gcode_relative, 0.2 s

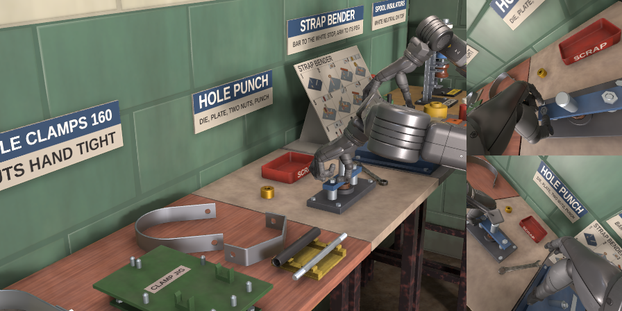R 452 -224 206, 0 0 -100, 100 0 0, 96, tips 15 -12 123, 21 106 124, 4 106 125, -13 107 122, -28 104 102. L 553 10 58, 0 1 -100, -100 -8 0, 13, tips 17 -27 106, 17 -67 108, 7 -43 74, -9 -40 64, -21 -38 58. Base. Camera 247 1334 606, 37 -87 -33, -92 -38 -4

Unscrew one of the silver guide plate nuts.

T2 G91 G1 X0.2 Y-0.8 Z0.5 A-0.1 B0.4 C-21.3 S12.8
T2 M100 (ring) 0.0 0.1 1.8
